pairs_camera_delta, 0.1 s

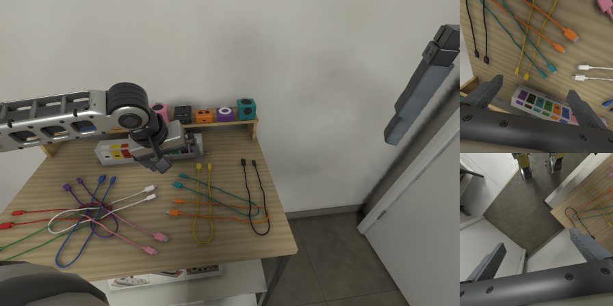R 213 -5 173, 0 74 67, -91 -28 31, 110. L -140 18 519, 13 46 88, -96 27 0, 110. Base. Head 25 42. Camera 505, 0 -74 -67

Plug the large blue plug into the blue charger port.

R: position x=+0 y=+0 z=+0 | L: position x=-26 y=+5 z=+9 rotation rx=+3.8 ry=-3.6 rz=+1.5
